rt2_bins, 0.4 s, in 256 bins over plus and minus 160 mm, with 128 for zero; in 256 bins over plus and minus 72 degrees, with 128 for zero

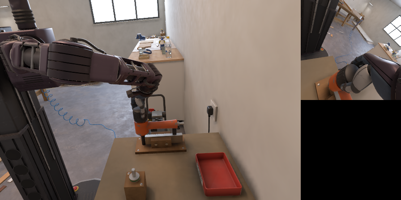R 424 -152 173, 0 -1 -100, -36 93 0, 49, tips 13 9 105, 18 70 105, 2 71 105, -10 66 102, -23 66 91. Base. Camera 398 -809 524, 11 90 -41, 98 -15 -9

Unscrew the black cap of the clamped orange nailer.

0 129 126 128 129 128 208 148 128 128 128 128 128 128 128 128 128 128 128 128 128 128 128 128 128 128
